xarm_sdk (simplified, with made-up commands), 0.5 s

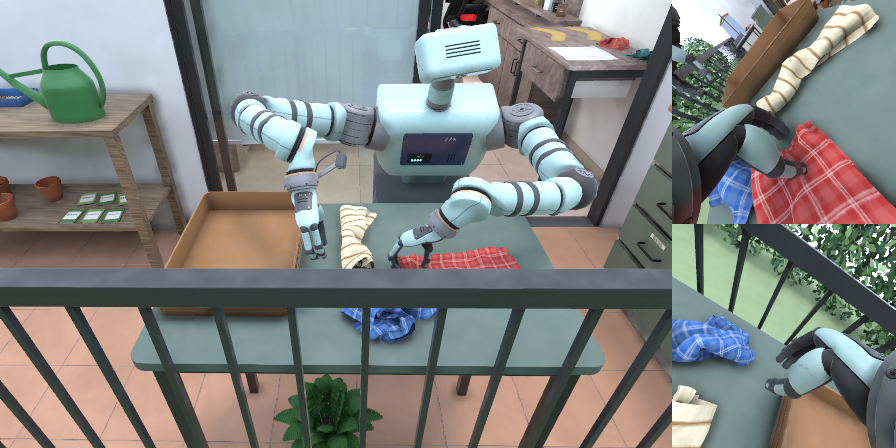R 636 -290 947, 2 25 -97, 100 -8 0, 26, tips 13 20 105, 18 59 106, 4 59 105. L 561 -104 840, 0 -2 -100, -4 100 -2, 46, tips 12 -10 105, 18 -69 106, 3 -68 105. Base. Camera 1272 -225 1468, -81 -5 -59, -4 100 -2
right.set_servo_cartesian([635.6, -289.5, 946.6, -179.7, -14.8, 85.2])
right.set_gripper_position(273)
right.move_thumb(12.7, 20.3, 104.5)
right.move_index(17.7, 58.8, 105.6)
right.move_middle(3.6, 58.7, 105.1)
left.set_servo_cartesian([560.8, -103.6, 839.6, -178.7, -0.2, -177.9])
left.set_gripper_position(485)
left.move_thumb(12.3, -10.1, 104.8)
left.move_index(18.0, -68.9, 105.7)
left.move_middle(3.3, -68.4, 105.3)
base.move(0.0, 0.0, 0.0)

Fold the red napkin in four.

right.set_servo_cartesian([635.5, -289.6, 946.6, -179.7, -14.8, 85.2])
right.set_gripper_position(275)
right.move_thumb(12.9, 20.2, 104.5)
right.move_index(17.7, 58.7, 105.6)
right.move_middle(3.5, 59.1, 104.7)
left.set_servo_cartesian([560.6, -103.6, 831.2, -178.7, -0.2, -177.9])
left.set_gripper_position(511)
left.move_thumb(12.4, -8.6, 104.8)
left.move_index(17.9, -70.1, 105.7)
left.move_middle(3.4, -69.5, 105.4)
base.move(0.2, 0.2, 0.0)
